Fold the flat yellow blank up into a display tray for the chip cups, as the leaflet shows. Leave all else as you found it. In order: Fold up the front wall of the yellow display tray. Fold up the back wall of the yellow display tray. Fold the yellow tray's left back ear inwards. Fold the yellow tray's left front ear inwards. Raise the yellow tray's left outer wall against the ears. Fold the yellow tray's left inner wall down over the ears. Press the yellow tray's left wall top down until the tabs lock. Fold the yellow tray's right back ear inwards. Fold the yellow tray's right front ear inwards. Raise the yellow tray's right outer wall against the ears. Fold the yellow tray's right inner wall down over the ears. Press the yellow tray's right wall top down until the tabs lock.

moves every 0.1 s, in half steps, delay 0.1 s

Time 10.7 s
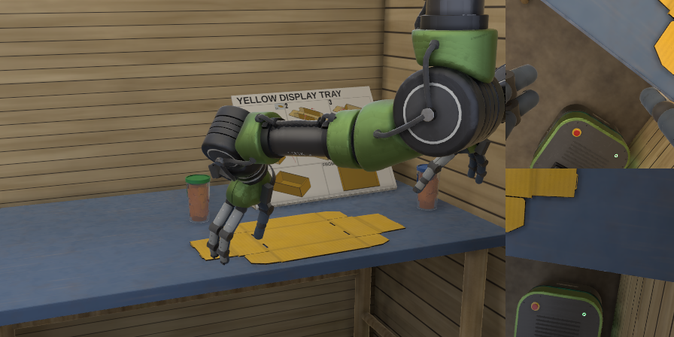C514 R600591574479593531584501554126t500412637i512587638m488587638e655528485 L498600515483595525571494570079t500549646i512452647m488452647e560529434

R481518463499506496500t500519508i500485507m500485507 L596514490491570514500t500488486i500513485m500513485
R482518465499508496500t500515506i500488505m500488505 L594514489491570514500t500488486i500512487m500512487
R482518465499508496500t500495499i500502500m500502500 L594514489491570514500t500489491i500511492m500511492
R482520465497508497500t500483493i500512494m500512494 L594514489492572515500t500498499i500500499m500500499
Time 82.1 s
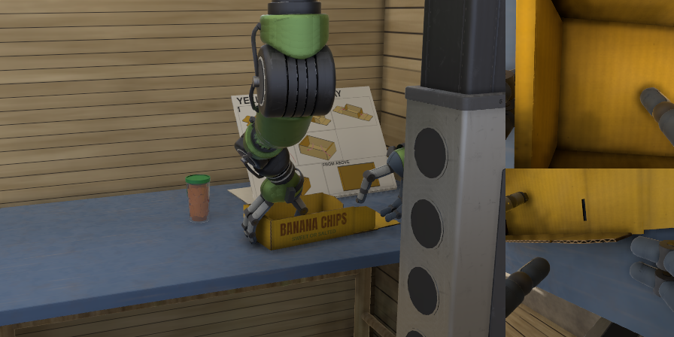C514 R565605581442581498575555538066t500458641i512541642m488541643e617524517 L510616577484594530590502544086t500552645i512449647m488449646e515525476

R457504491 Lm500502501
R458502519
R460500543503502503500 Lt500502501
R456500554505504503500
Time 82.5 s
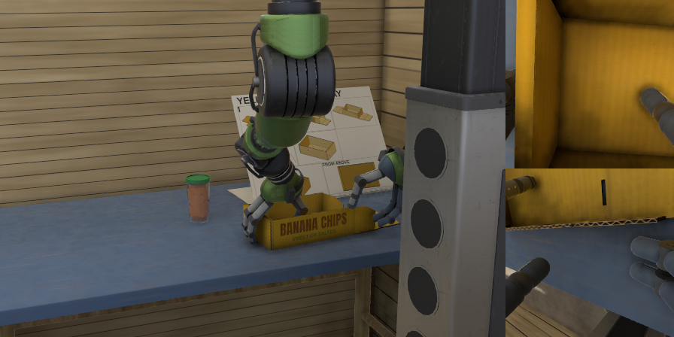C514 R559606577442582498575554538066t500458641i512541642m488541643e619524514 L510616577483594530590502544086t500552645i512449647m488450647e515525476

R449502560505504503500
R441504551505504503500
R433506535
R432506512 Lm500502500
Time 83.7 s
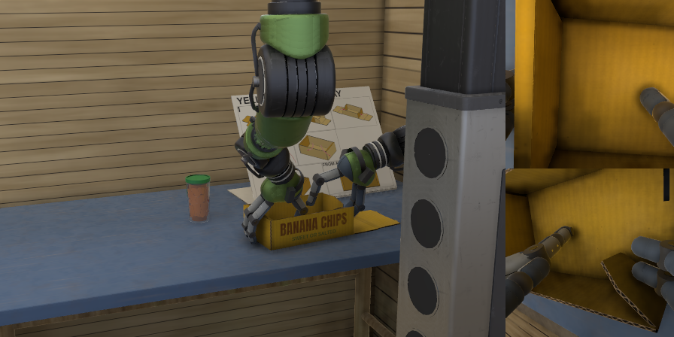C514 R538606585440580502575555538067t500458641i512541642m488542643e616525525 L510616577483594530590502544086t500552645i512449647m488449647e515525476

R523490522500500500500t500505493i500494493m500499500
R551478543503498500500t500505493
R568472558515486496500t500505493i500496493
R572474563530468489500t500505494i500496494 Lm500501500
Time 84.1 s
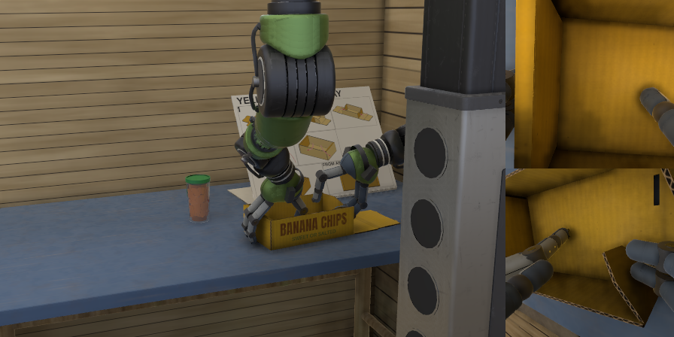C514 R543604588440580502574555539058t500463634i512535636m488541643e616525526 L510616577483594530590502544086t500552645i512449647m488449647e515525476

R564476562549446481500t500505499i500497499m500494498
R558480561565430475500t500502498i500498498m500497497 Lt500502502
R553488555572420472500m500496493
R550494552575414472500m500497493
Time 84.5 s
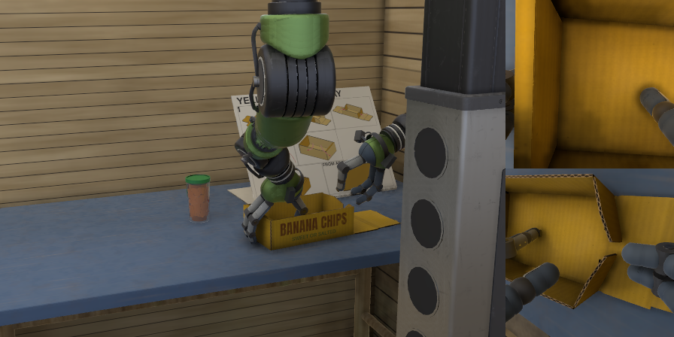C514 R554600598447584509562531572049t500468631i512531632m488537640e615525531 L510616577484594530590501544085t500552646i512449647m488449647e515525476

R543502540570408471500m500497493 Lt500502501
R534508532563404469500m500496494
R526510525557402469500 Lm500500501
R523514522554400468500 Lm500500501
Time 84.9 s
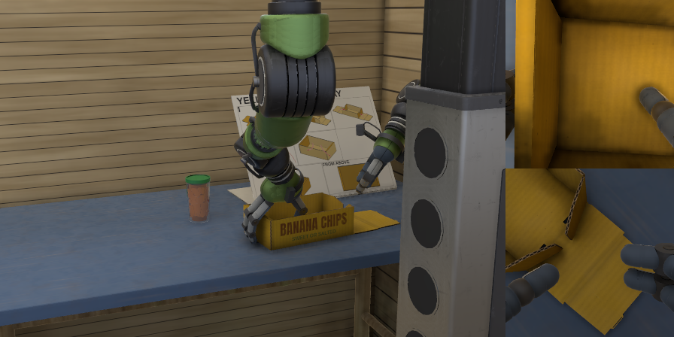C514 R561600604452586517523493597047t500468630i512531631m488533632e614524533 L510615577484594531590501544085t500552646i512449647m488450647e515525476

R522516518554400468500 Lm500499500
R522518518554398468500 Lt500503500m500500499
R523520515551398468500
R521522516547396469500
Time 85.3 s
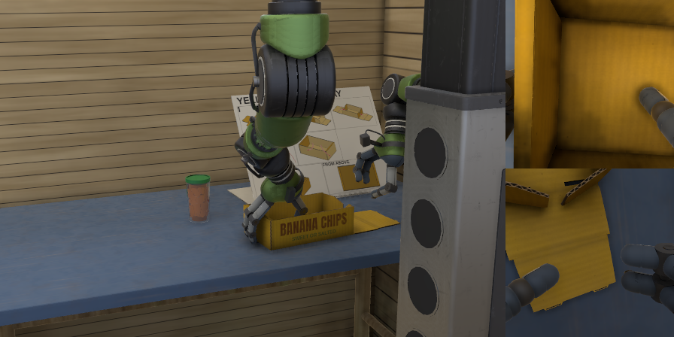C514 R565603607457588520464464586046t500468630i512531631m488531630e612524535 L510615577484594530590501544085t500552646i512449647m488449647e515525476

R523528515540394470500
R523532515531390469500 Lm500499501
R521538513526390468500
R517540512526388468500
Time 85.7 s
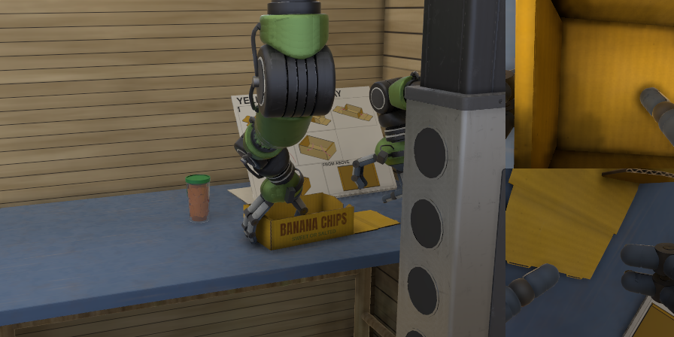C514 R569607610462591515414459530046t500468630i512531631m488531630e612524533 L510616577484594530590501544085t500552645i512449647m488450646e515525476

R516542510524388470500
R515542509524392470500
R509540505518422478500
R500538500510456487500
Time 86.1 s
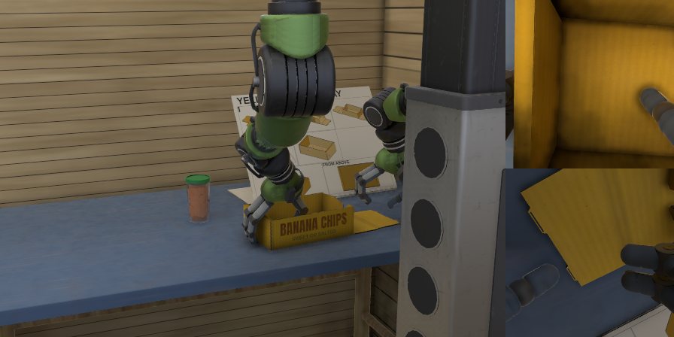C514 R572613611470595507407473474046t500468630i512531631m488531630e612524533 L510616577483594530590502544085t500552645i512449647m488450647e515525476

R493530498
R488522495
R484514493
R481506492
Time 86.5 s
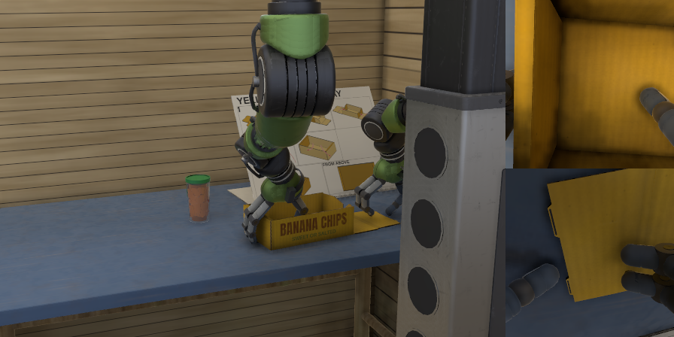C514 R571619610474596506413480455046t500468629i512531631m488531630e611524533 L510616577483594530590502544085t500552645i512449647m488450647e515525476

R484506493 Lm500498500
hold
Rt500499501
hold
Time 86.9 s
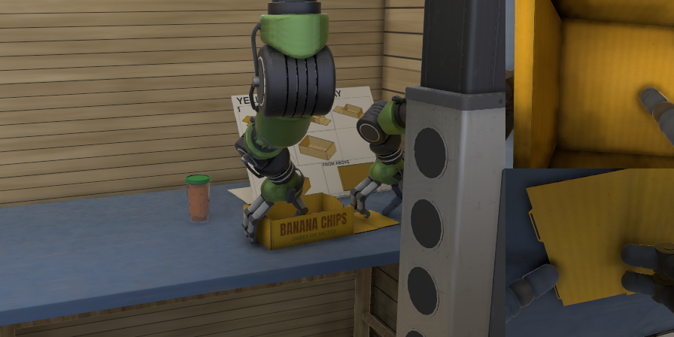C514 R569619609475597507413480455046t500468629i512531631m488531630e611524533 L510616577483594530590502544085t500552645i512449647m488449647e515525476

hold
R494506499
R486506496
R485504494
R489500496t500501501 Lt500503501
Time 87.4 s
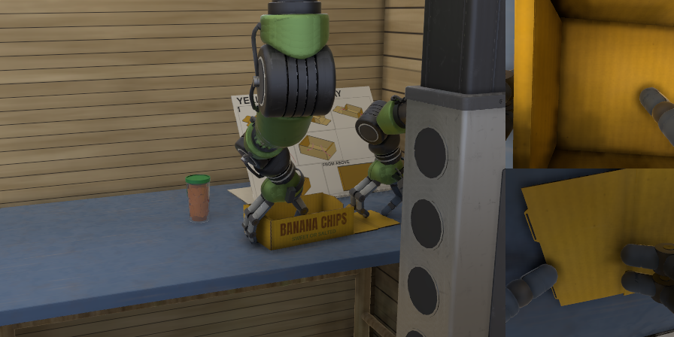C514 R568619609475597507413481455048t500466629i512531631m488531630e610524533 L510616577483594530590502544085t500552645i512449647m488449647e515525476

R494496499t500503501
R494490499t500505501
R492482499t500506500
R490474498t500507499
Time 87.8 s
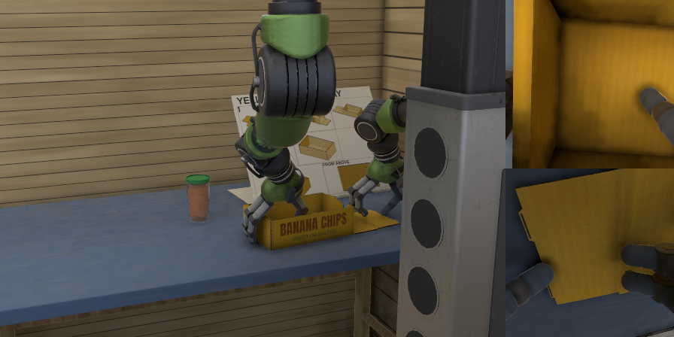C514 R568617608475597506413480455051t500463632i512531631m488531630e611524533 L510616577484594530590502544085t500551645i512449647m488449647e515525476

R487470497t500508498
R486468496t500509497
R483468496t500510497 Lt500504501
R481468492t500511496
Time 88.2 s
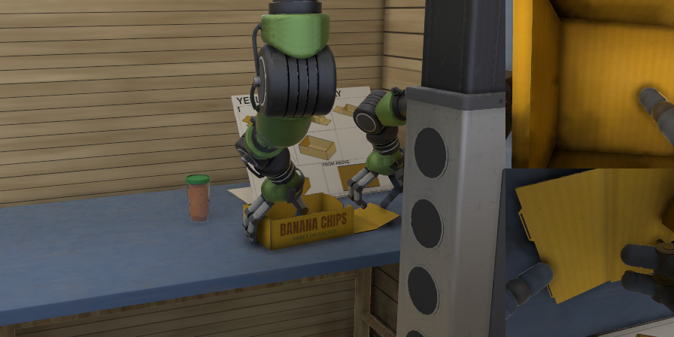C514 R567612608475597507413480455051t500463631i512531631m488531630e612524531 L510616577484594530590502544085t500551645i512449647m488449647e515525476

R481474492t500511496
R485484494t500511497 Lt500505501
Rt500510497
Rt500509498
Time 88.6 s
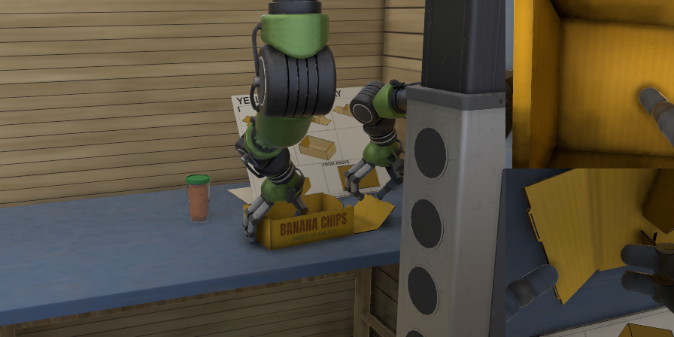C514 R565607607475597507413481455045t500469628i512531631m488531630e612524530 L510616577484594530590502544085t500552646i512449647m488449647e515525476

Rt500507499
Lm500499500
Rt500505500
R500502503500500500500t500501504i500503503m500503503
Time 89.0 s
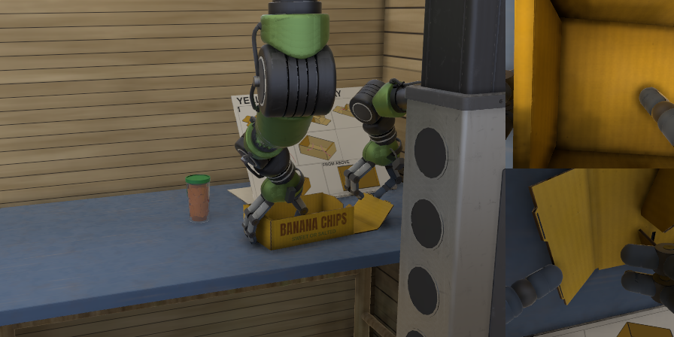C514 R565607607475597507413481455043t500471628i512531631m488531630e612524530 L510616577484594530590502544085t500552646i512449647m488449647e515525476

R512498508t500492517i500511514m500511514 Lt500505501
R528496516500502497500t500488519i500514515m500513515
R538508521500502500500t500489515i500510510m500509510
R541526521498502504500t500488504i500507504m500506504
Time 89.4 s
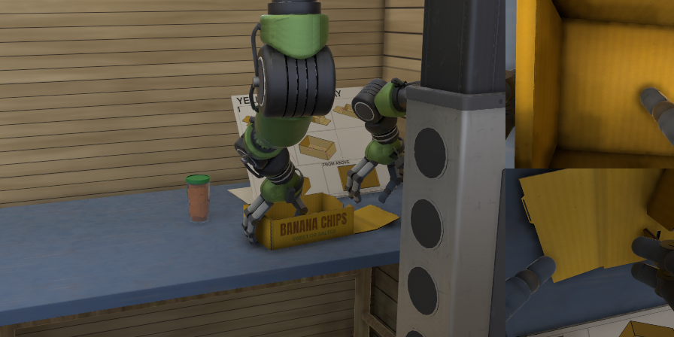C514 R568607609476597507413482455069t500459647i512545645m488545645e613525529 L510616577484594530590501544086t500553646i512449647m488449647e515525476

R524544511493500511500t500492499 Lm500499500
R501548502493500516500t500495497
R474536487491500518500
R451518475493500514500
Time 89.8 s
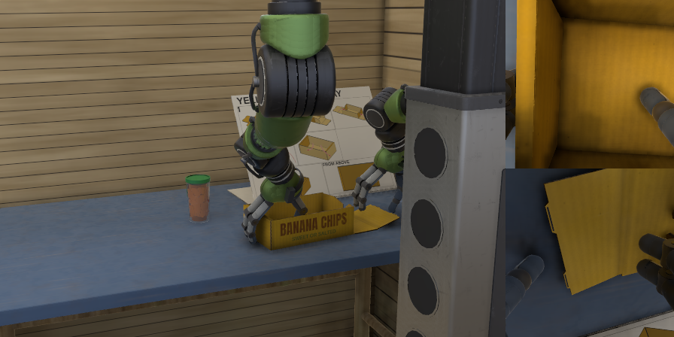C514 R571613609470595504414475456080t500451646i512548646m488548646e613525530 L510616577484594530590501544086t500552646i512449647m488449647e515525476

R437506467 Lt500504500
R430506462497500503500 Lm500501500
R438500468502500493500
R448492475508500481500t500505501
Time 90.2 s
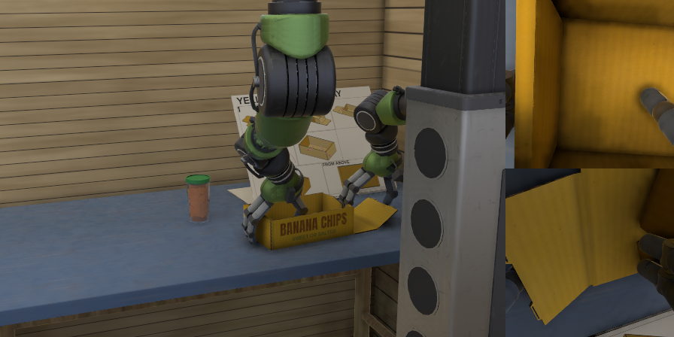C514 R560613604468595504414473456083t500448645i512548646m488548646e612524531 L510616577483594530590502544086t500552645i512449647m488448646e515525476

R460482483512500474500t500505501m500501500
R466474487514500470500
R465470485
R465466485504500492500 Lt500503501
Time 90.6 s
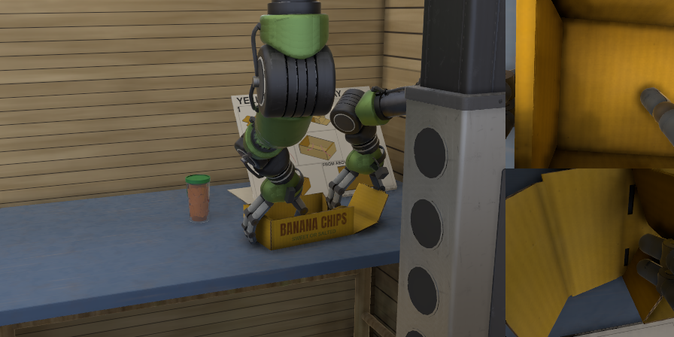C514 R555609601483598510412489455079t500451646i512548647m488548646e608524532 L510616577484594530590502544086t500553645i512449647m488449646e515525476

R467468488498500507500
R473474489493500516500
R477478491489500522500m500502500
R478482492488500523500m500501500
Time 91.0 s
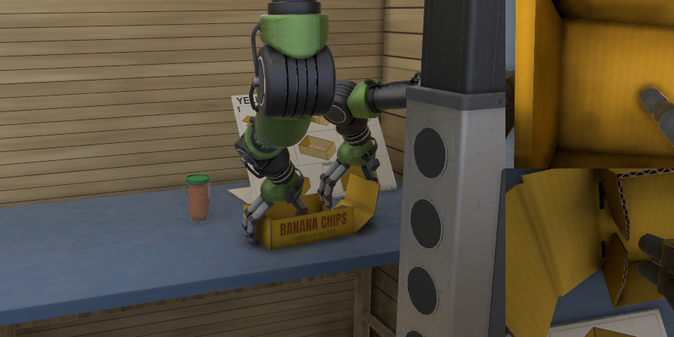C514 R550604598477597508412483455082t500449645i512548647m488548646e609524531 L510616577484594530590502544086t500552645i512449647m488448646e515525476

R481484492488500526500t500504500 Lm500502500
R482488494488500526500
R485490494488500526500t500504500m500499500
R483490496488500526500
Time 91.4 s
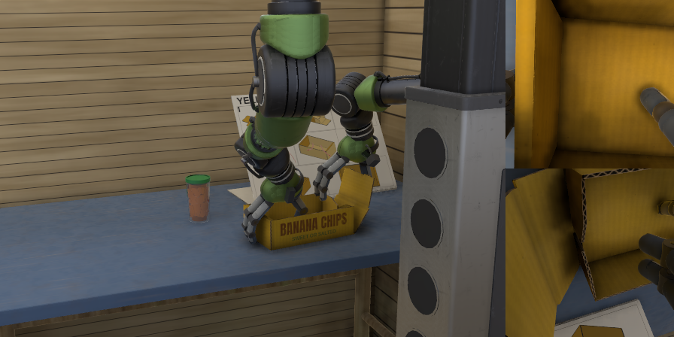C514 R547602597464593502416468457081t500451645i512548647m488549646e611525529 L510616577484594530590501544086t500552645i512449647m488449646e515525476

R481490492487502531500 Lm500502501
R480490491485502538500t500503501
R481492492483502542500
R482492494481502544500 Lt500502501
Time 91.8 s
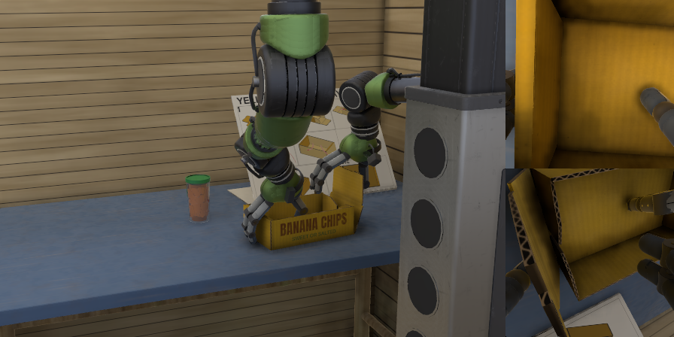C514 R543600595446584495424448461079t500451646i512548647m488548646e614525527 L510616577483594530590502544086t500552645i512449647m488449647e515525476

R487496497484502537500
R492498499489502527500
R496500501493502516500t500501500
R500502503496500508500 Lm500503500
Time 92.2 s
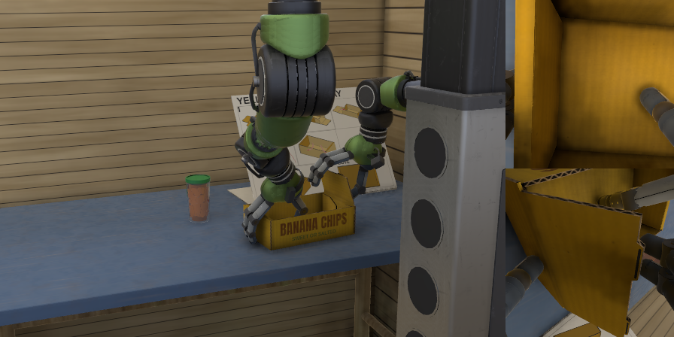C514 R542598594433573490433434466080t500451646i512548647m488548646e615525526 L510616577483594530590502544086t500552645i512449647m488448647e515525476

R523502515500500497500t500502500
R553500529506498485500
R575492542511498476500
R585486547514498470500
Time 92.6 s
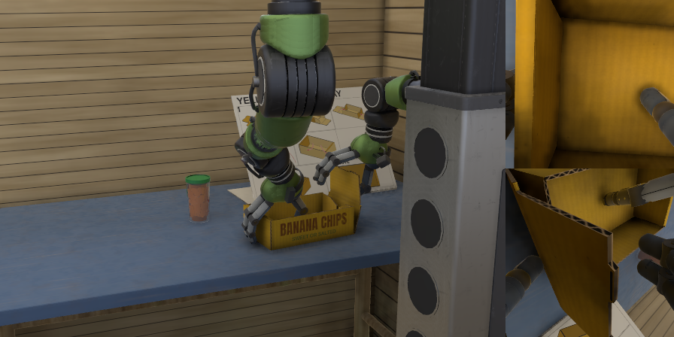C514 R547598597434575491432436465079t500452646i512548647m488548646e616525526 L510616577483594530590502544086t500552645i512449647m488449647e515525476

R589478549514500470500
R593474550511500473500t500499499
R597480552509500480500
R597492552507500486500t500498500
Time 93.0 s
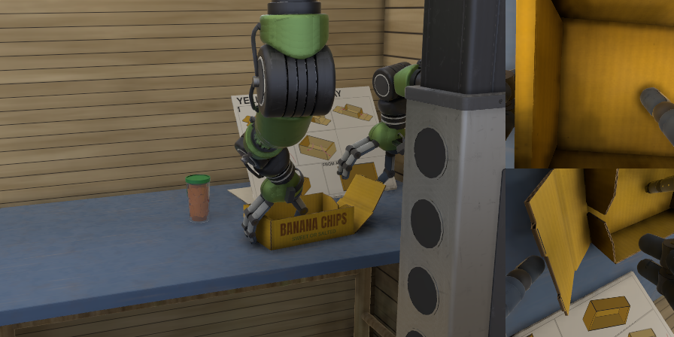C514 R564594606448586497422452460079t500452645i512548647m488548646e616525524 L510616577483594530590502544086t500552645i512449647m488449647e515525476

R574502540
hold
hold
hold
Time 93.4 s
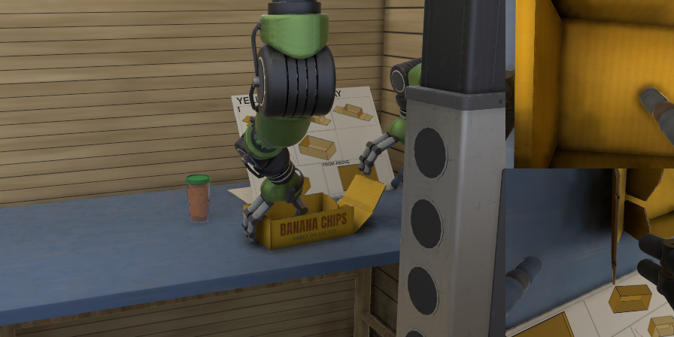C514 R574594611451587499421455459081t500450646i512548647m488548646e616525525 L510616577483594530590502544086t500552645i512449647m488449647e515525476

hold
Lm500501500
hold
R507506505t500507497i500492495m500492495
R519514513t500512490i500488489m500487489 Lt500502502
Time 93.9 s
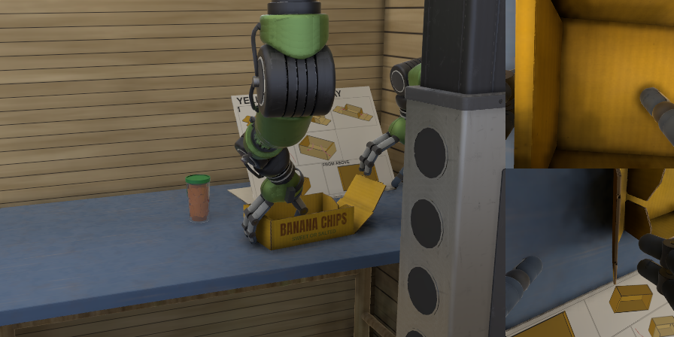C514 R573594610451587499421455459080t500451646i512548646m488548646e616525525 L510616577484594530590502544086t500552645i512449647m488449646e515525476

R530532517t500513487i500486485m500486485
R528552518500502503500t500509494i500497499m500497499
R516564510499502506500t500510497i500494499m500494499 Lt500502501m500500501
R496562501499502508500t500503495i500497496m500497496 Lm500499500
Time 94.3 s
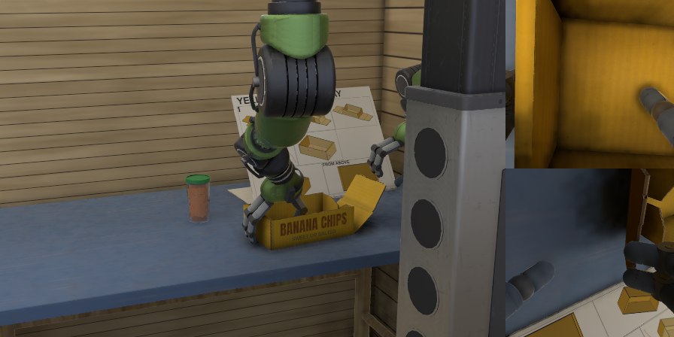C514 R577598612450587499421454459052t500464635i512534635m488534635e616525526 L510615577484594531590501544085t500552646i512449647m488450646e515525476

R476542489499502511500t500506497i500493496m500494496
R459514479499504514500t500513495i500490496m500490496
R447490471497506518500t500497500i500503500m500503500 Lt500502500
R436472467498506523500t500499498i500500498m500499498
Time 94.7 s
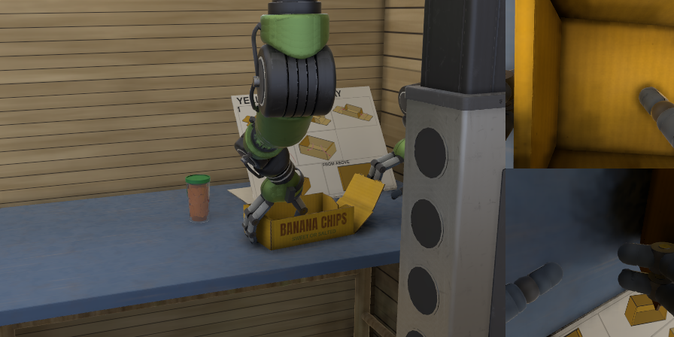C514 R574605610444583499424448461033t500476631i512526632m488526632e616525525 L510615577484594531590501544085t500552646i512449647m488449647e515525476

R431466461497506525500t500492499i500506498m500505499 Lt500502500
R429468457497508525500i500503498
R429476457497508525500m500503499
R432484458499508524500i500502500
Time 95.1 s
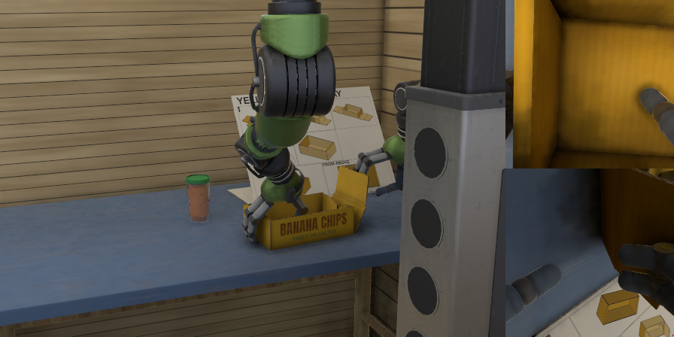C514 R562600603433575501430438465045t500468630i512530630m488530631e618525520 L510616577483594530590502544085t500552645i512449647m488449646e515525476

R436492460502508522500i500502500
R444502463504508515500
R451516468508510506500
R456532471512510495500 Lt500502501
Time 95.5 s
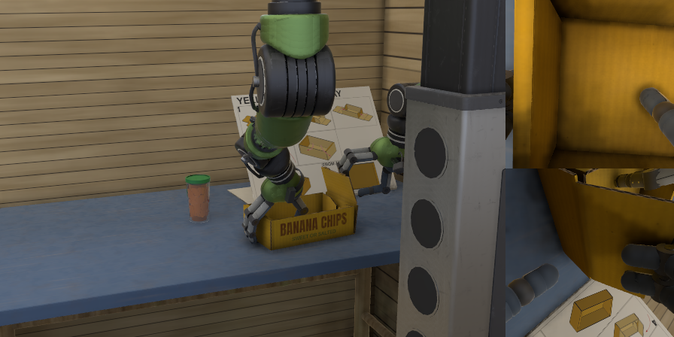C514 R552598597426567505436431467046t500468630i512532630m488531630e621524516 L510616577483594530590502544085t500552645i512449647m488449646e515525476

R461544475517508486500 Lm500499501
R468546480520504474500
R476538486517500470500i500500501 Lt500503502
R483522496512500477500
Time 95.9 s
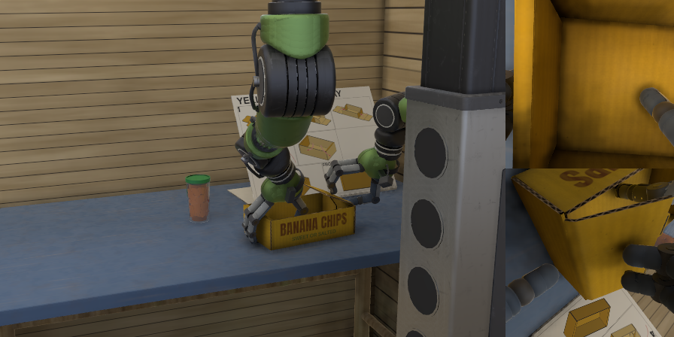C514 R546605592432572515428440464047t500468630i512532630m488531630e623524517 L510616577483594530590502544085t500552645i512449647m488449647e515525477

hold
Ri500499501
R501504504500500500500 Lm500498500
hold
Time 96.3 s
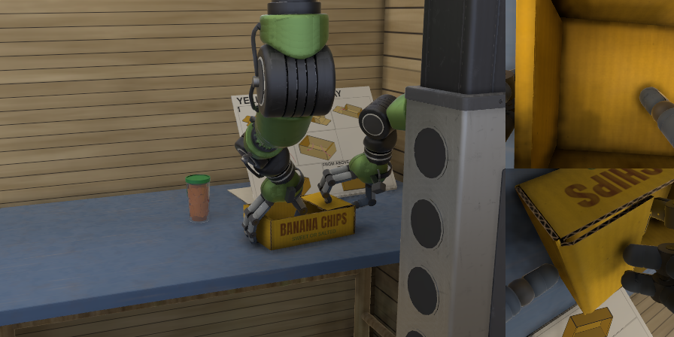C514 R544606592438576518424447461047t500468630i512532630m488531630e622524519 L510615577483594530590502544085t500552646i512449647m488450647e515525476

Lm500498499
Ri500498500 Lt500503500
R498504504500500497500t500504499i500499500m500497500
R498512501505500488500t500505500m500495500 Lm500501500
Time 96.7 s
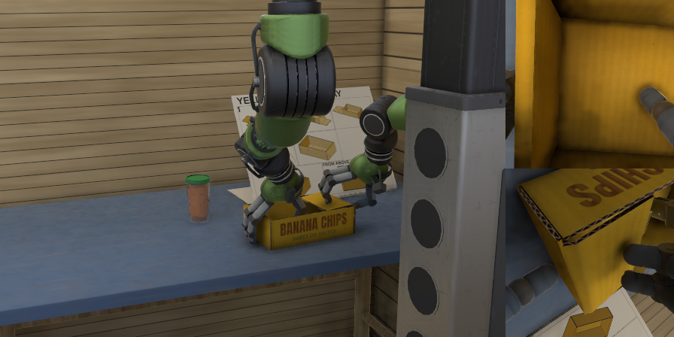C514 R544607592438576517425447461047t500468630i512533631m488531630e622524518 L510615577484594531590501544086t500552646i512449647m488448647e515525476

R497522503512500474500t500505500
R500530503519500464500t500505500m500495500
R501532504521500457500t500505500m500495500 Lt500502501
R502530506521500457500t500505500m500495500
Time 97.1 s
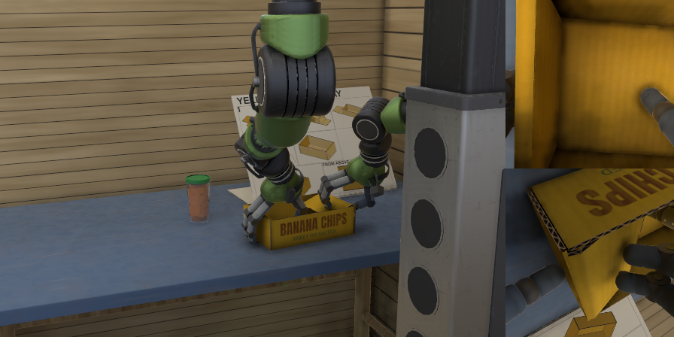C514 R545609592446582522419458459039t500473629i512532631m488526630e621525521 L510616577484594530590501544086t500552645i512449647m488448646e515525476

R502528506521500457500t500499500m500498500
R505524506521500459500t500503498i500497499m500498499
R505520506520500461500
R508514506516500469500i500497499m500497499
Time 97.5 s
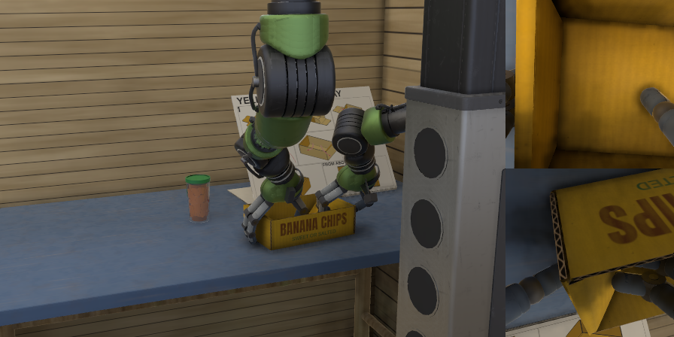C514 R546614593468589533412485455034t500476629i512531631m488524630e614525526 L510616577484594530590501544086t500552645i512449647m488448646e515525476

R508510506511500478500t500502500i500498500
Ri500498500 Lm500502501
Rt500501500m500497500 Lt500501501
Rt500502500i500498500m500497500
